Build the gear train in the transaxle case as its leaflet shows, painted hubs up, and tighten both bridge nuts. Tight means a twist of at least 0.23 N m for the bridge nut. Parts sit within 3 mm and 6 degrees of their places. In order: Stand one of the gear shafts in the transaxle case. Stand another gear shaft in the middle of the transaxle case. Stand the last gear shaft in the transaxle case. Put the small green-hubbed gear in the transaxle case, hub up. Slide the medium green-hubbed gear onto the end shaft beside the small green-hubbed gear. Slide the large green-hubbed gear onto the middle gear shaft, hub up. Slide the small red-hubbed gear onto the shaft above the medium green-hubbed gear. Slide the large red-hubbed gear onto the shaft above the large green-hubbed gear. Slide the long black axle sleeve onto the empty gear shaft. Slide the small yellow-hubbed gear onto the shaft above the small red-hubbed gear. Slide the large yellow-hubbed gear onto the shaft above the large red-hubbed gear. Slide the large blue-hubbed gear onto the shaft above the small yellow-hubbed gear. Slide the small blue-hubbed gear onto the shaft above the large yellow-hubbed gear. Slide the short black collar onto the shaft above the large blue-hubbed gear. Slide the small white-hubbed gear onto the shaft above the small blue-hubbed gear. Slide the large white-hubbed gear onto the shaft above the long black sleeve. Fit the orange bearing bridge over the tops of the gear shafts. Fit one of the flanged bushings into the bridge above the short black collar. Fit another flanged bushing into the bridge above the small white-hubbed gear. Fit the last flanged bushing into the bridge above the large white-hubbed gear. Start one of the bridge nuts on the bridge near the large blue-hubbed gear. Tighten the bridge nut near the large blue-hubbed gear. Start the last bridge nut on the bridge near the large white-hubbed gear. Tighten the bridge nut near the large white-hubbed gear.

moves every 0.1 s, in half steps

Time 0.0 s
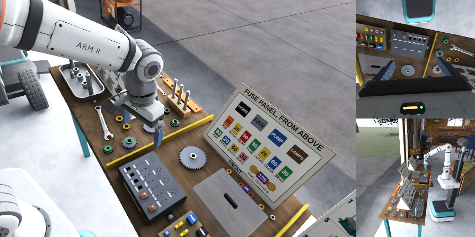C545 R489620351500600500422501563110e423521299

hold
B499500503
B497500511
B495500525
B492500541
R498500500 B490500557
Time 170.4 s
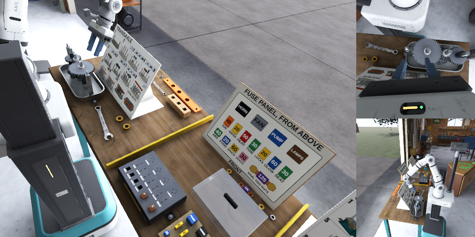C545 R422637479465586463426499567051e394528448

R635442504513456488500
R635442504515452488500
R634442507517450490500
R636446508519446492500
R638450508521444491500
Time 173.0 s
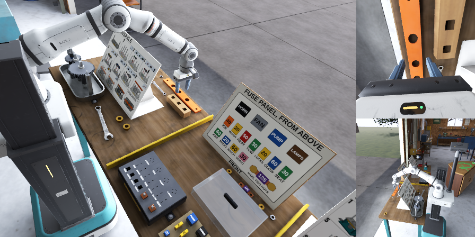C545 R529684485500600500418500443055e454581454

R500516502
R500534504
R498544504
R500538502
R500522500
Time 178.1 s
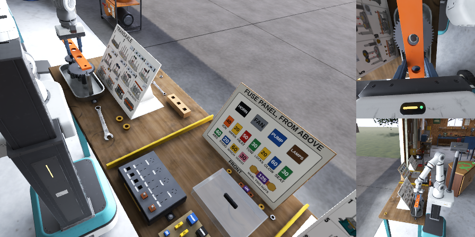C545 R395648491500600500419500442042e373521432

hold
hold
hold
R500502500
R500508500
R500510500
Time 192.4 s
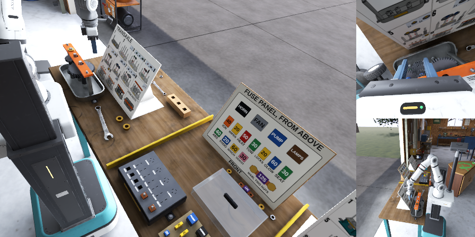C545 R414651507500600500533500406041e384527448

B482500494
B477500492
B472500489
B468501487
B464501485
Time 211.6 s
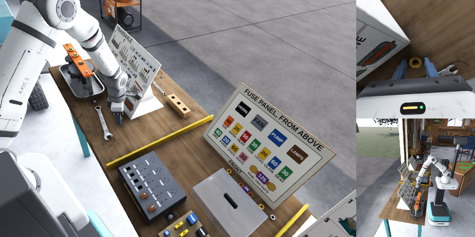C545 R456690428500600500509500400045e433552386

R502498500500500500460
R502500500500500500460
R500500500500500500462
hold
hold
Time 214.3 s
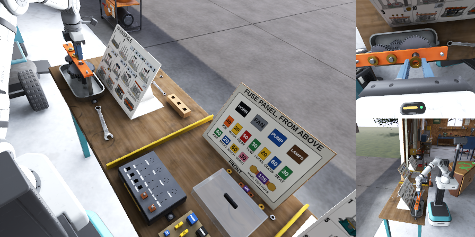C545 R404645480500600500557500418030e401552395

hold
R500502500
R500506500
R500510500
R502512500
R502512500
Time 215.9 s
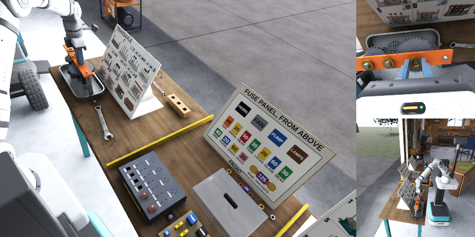C545 R404652481500600500557500418029e401554397

R500498500
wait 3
R500502500
R502504500
hold
hold
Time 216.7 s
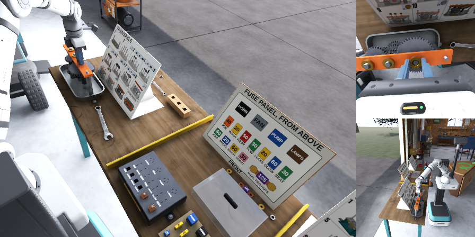C545 R404652481500600500557500418029e401554397

R500506498
hold
hold
R502508500
hold
R500506498
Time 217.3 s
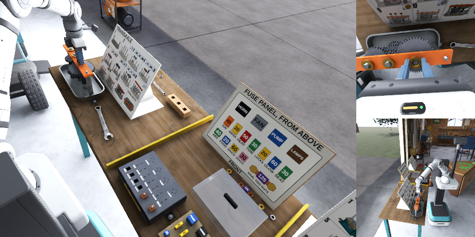C545 R404652481500600500557500418029e401554397

hold
R500508498
hold
R498508498
R498508500
R498508502
hold
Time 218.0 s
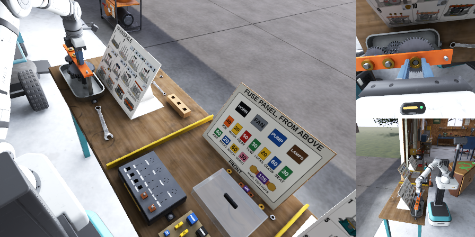C545 R404652481500600500557500418029e401554397

R500506502
R502508502
hold
R504506502
R504508500
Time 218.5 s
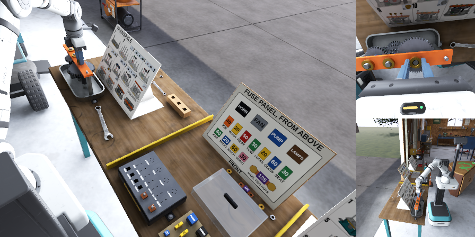C545 R404652481500600500557500418029e401555397

R506508499
R504506498
R504508496
R503508494
R501508494
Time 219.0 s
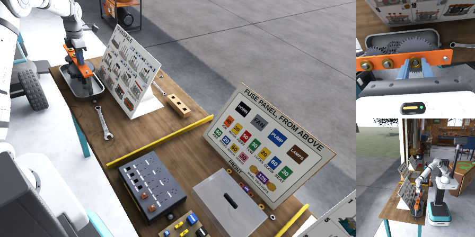C545 R405653480500600500557500418029e401554397

hold
R500500500
R500502500
R500504500
R500506500
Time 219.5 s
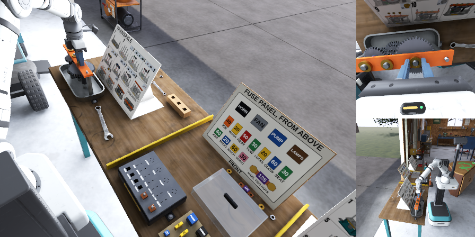C545 R404654480500600500557500418029e401555397

R502506500
R502508500
R502510500
R500510500500500498500
hold
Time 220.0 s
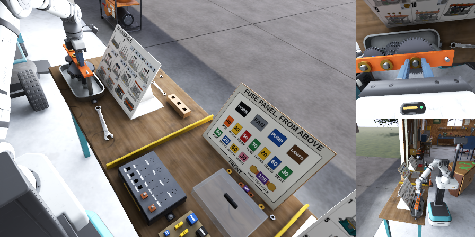C545 R404654480501600500557499418029e401555397

hold
R502508500498500500500
R502508500498502498500
hold
R500500500500500500500
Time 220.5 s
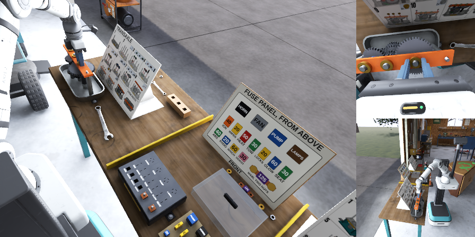C545 R404654480502600500557499418029e400555397

hold
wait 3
R502500500500500500512
hold
hold
hold
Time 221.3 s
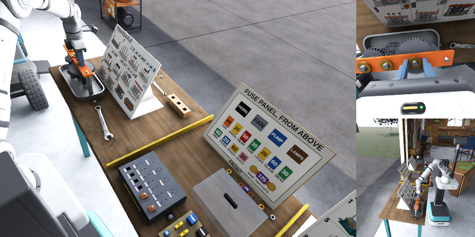C545 R405654480502600500557499418039e400555397

hold
hold
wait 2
R502484498
R505464495
R518434486500502500500
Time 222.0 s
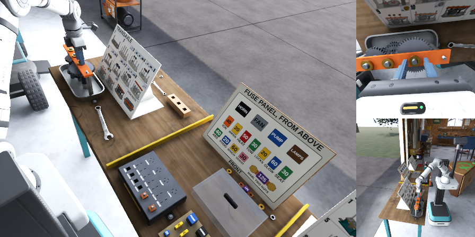C545 R405649480502600500557499418041e401554396

R533418474500506500500
R544410465500510500500
R546416462500510500500
R538434467498508500500
R528456479
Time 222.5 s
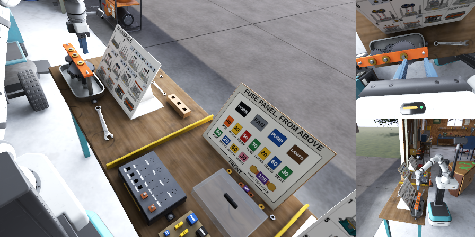C545 R415630471501600500551499414041e404543385

R513480490
R504494498
hold
hold
B498500498
B493500492
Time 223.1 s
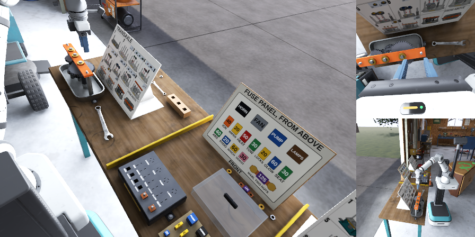C545 R416628471502600499551498414041e405542383

B486500482
B478501470
R505498495 B469501458
B462501448
R504500498502502500500 B456501436
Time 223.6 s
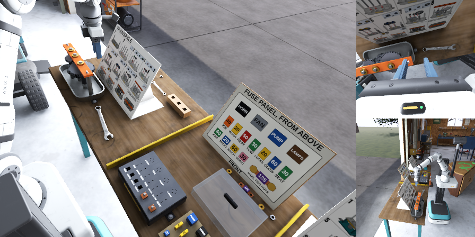C545 R435629460502600499545498411041e418542374

B451501424
R504500500 B447502412
B443503403
B441504397
B440504392
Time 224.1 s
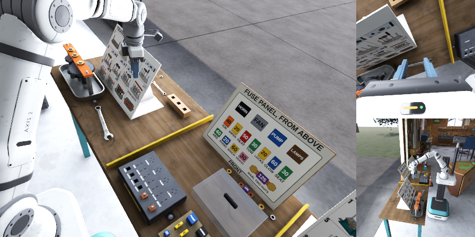C545 R479628431502600499527499404041e446542349

B439506390
B440507391
R500498498 B443506393
B446508398
B448509408
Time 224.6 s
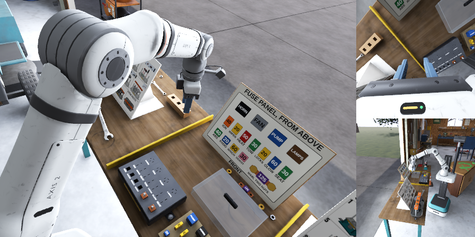C545 R528629388501600499502499400041e475542316

R493494495500500500500 B455507419
B463506429
R503508512 B467509446
B473509466
R492492497 B483506483
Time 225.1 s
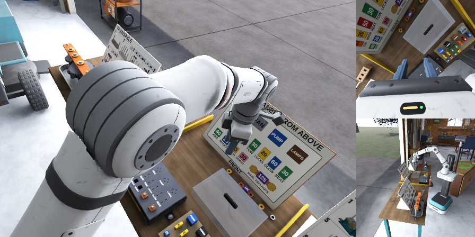C545 R556627349501600499482499402041e491542291

R503508510 B492507494
R499506510
hold
hold
hold
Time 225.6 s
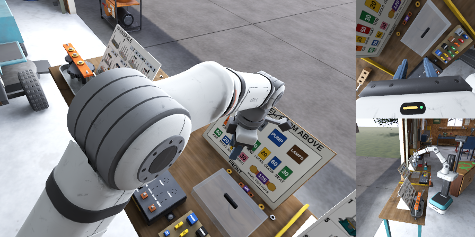C545 R558628347501600498481499402041e492542289

hold
R498498498
hold
hold
hold
R517512492500498500500 B500500500
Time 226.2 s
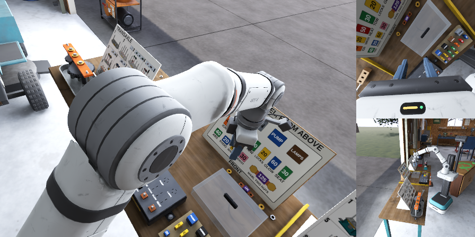C545 R558628347501600498481499402041e492542289

R536530484500494500489
R563556473500488500500
R582574460500482500500
R595586453502476500500
R599590454502472500500
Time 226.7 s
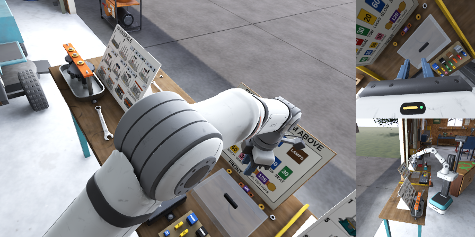C545 R574643340500600499493499400030e504550290

R598590456502470500500
R597590454502470500500
R597592454502472500500
R597592454500474500500
R590596459500478500500
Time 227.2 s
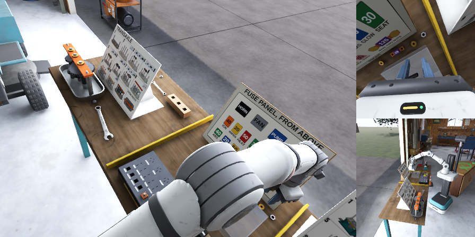C545 R599666328499600500518500402030e523571288

R578596465502482498500
R550584478502490498500
R523562489
R504534500
R500512500
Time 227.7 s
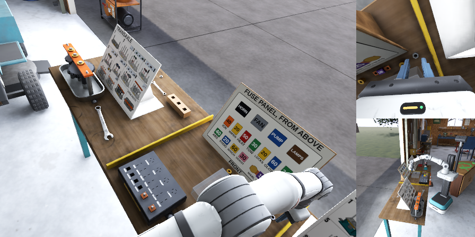C545 R610684322500600500526500403030e533588287

hold
hold
hold
R504514502
R508530501
R508540501
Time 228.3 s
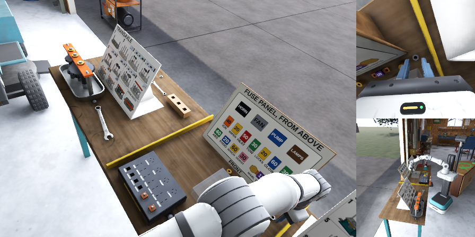C545 R610687323500600500526500403030e533591287

R506534501
R502520500
hold
R500500500
R498500500500500500470
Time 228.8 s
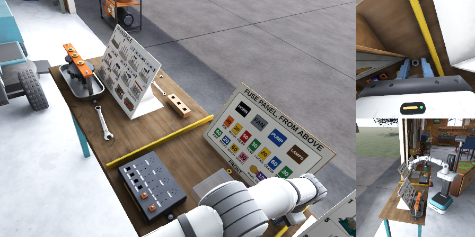C545 R611692323500600500526500403030e535594288

hold
hold
hold
hold
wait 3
R500476500
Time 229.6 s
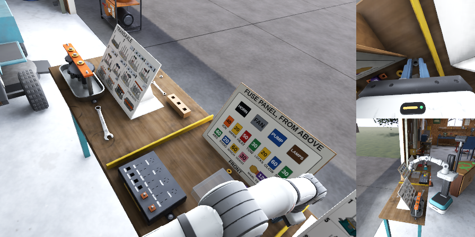C545 R611691323500600500526500403016e534594288

R498450500
R487418508500498500500
R468408516500496500500
R434418536500492500500
R399442552498488500500
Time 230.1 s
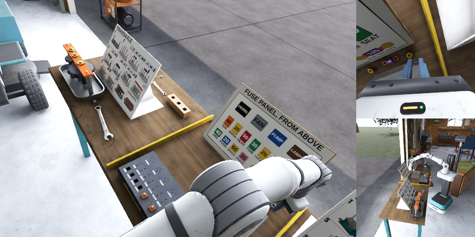C545 R602673328500600500530500405016e528579288

R381456564498484502500
R377458567500480502500
R377460565500478502500
R377460565500476500500
R377460565500476500500
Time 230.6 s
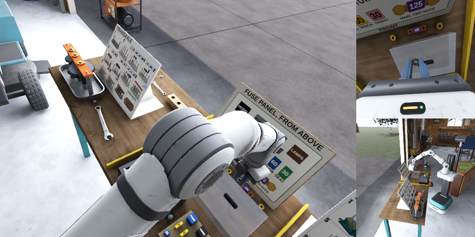C545 R574664343501600500545500411016e510559295

R377460565500474502500
R377460565500474502500
R377460567500474502500
R377460567500474502500
R377460565500474502500
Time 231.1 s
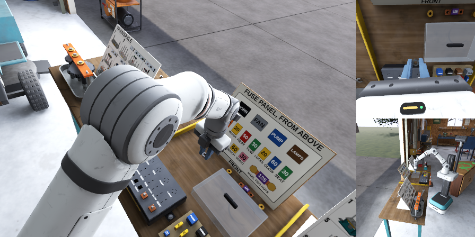C545 R540653361500600500566500425016e491548299

R377460565500476500500
R377460565500478500500
R379460564500482502500
R384464562500484502500
R407472549500488502500
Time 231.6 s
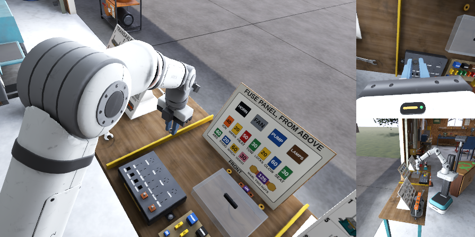C545 R510643378501600500578499437016e475543303

R433482534
R468492518500498502500
hold
hold
hold
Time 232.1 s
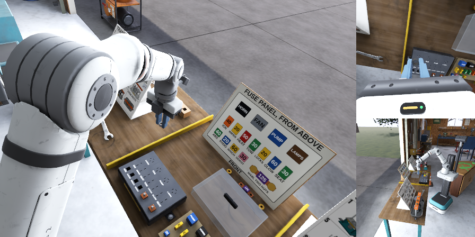C545 R504642381500600500579500438016e471543305

hold
B501500500
B504500502
B507500504
B512500507
B516500511
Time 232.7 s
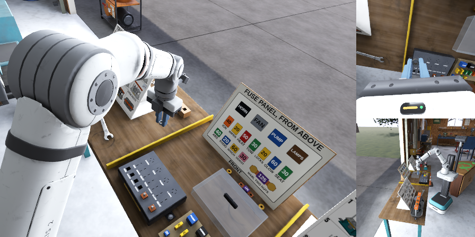C545 R504641384500600500579500439016e471543307

B520500515
B524501517
B529501519
B532501519
R498500502 B535502521
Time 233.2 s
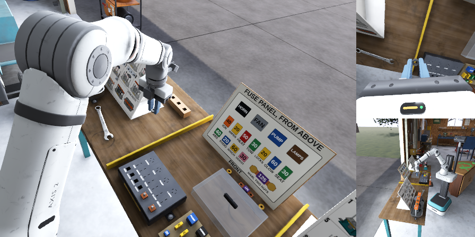C545 R495642399500600500582500443016e466543321

B539502522
R498500500 B542503523
B545503524
B547503524
B549504523
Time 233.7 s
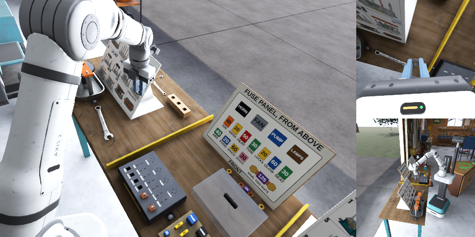C545 R478641424500600500587500450016e456543344

B551504523
B552505523
B554505522
B554505522
B555506522
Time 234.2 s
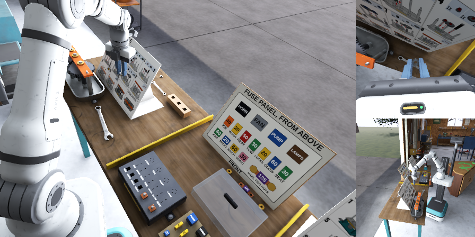C545 R456641453500600500591500459016e442543371

B555506523
B554507522
B553507522
B552508522
B551509521
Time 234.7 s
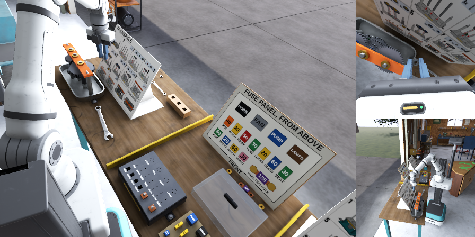C545 R430642481500600500595500469016e425543398

B549509519
B546510518
B544510516
B542511514
R502500500 B540511512
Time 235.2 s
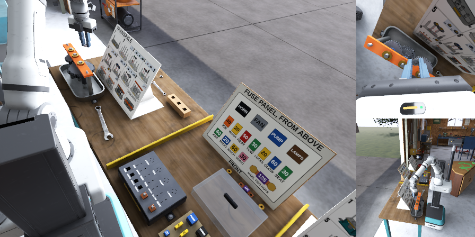C545 R405642503500600500598500478016e408543419

B537512510
B534512508
B530513505
B526513502
B522514500
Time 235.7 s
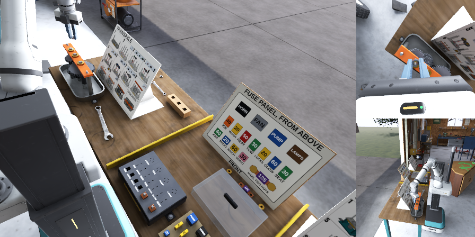C545 R385642517500600500599500485016e394543434

B519514497
B515515494
B511515491
R502498498 B507515491
hold
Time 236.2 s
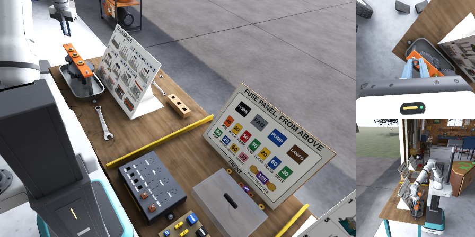C545 R378642523500600500599500487016e389543440

hold
hold
hold
hold
hold
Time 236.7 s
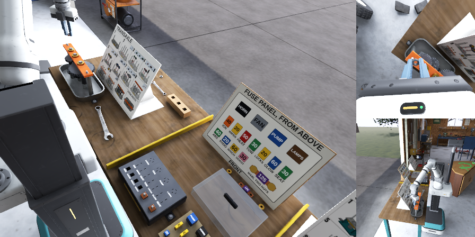C545 R380642523500600500599500486016e389543440

R491498491500496500500 B500500500
R484500482500492500500
R482510482
R488518487500496500500
R495516495
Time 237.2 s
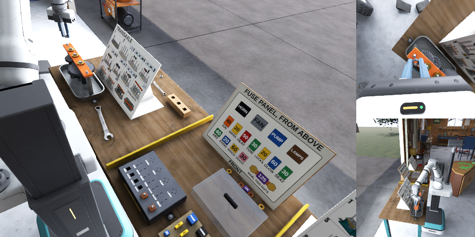C545 R377643520500600500599500490016e388542439

hold
hold
hold
R500502500
R500506500
R500510500
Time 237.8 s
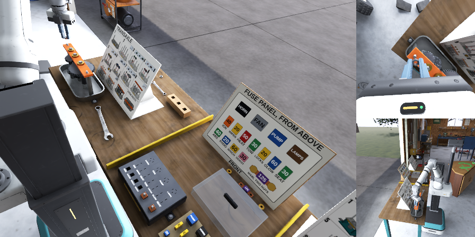C545 R376645520500600500600500490016e388542439

R498512500
R498512498
R498512498
R500512500
R500512500
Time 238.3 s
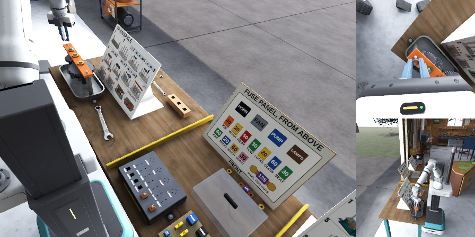C545 R376648520500600499600500490016e388543441

R500512500
R500512498
R500512500
R500512500
R500510500
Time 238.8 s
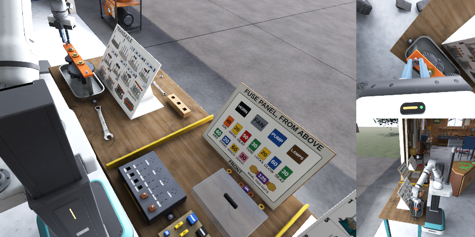C545 R376651520500600499600500490016e387544442

R500510500
R502506500
R500500500
hold
hold
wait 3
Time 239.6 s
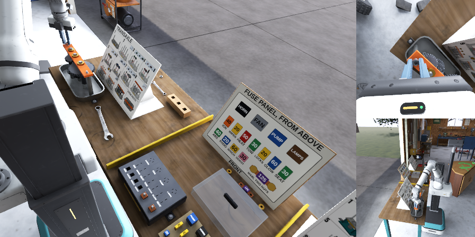C545 R376652520500600500600500490016e387545442

R500500500500546500500
R502500500500592498500
R502500500500618498500
R502500500500618498500
R502500500500618498500
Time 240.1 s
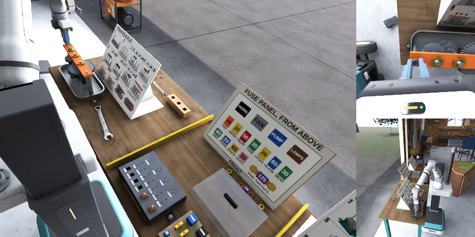C545 R376652520500600500561500421016e387544442

R502500500498618498500
R502500500498620498500
R502500500498620498500
R500500500500620498500
R500500500500620498500
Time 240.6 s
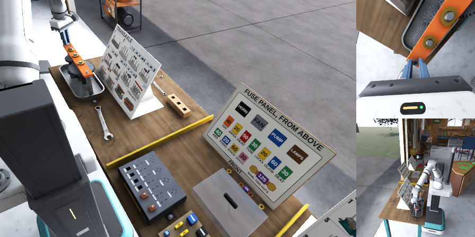C545 R376652520500600500462500407016e387545442

R500500500498618500500
R500500500498618500500
R500500500498620500500
R500500500500620498500
R500500500498618498500
